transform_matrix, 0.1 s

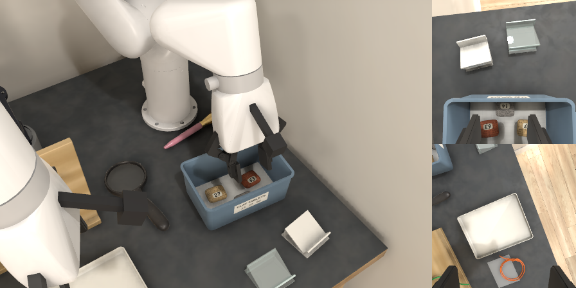R 458 3 266, 3 13 -99, 92 -39 -2, 89. L 361 327 129, 31 -3 -95, -11 -99 -1, 51. Camera 748 7 739, -56 36 -75, 55 84 0
right matrix: 0.384 0.923 0.032 0.458 0.914 -0.385 0.128 0.003 0.130 -0.020 -0.991 0.266; gripper: 0.089
left matrix: 0.945 -0.110 0.307 0.361 -0.107 -0.994 -0.027 0.327 0.308 -0.007 -0.951 0.129; gripper: 0.051

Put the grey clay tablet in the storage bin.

right matrix: 0.384 0.923 0.032 0.458 0.914 -0.385 0.128 0.003 0.131 -0.020 -0.991 0.266
left matrix: 0.923 -0.109 0.368 0.396 -0.103 -0.994 -0.038 0.327 0.370 -0.003 -0.929 0.154; gripper: 0.070
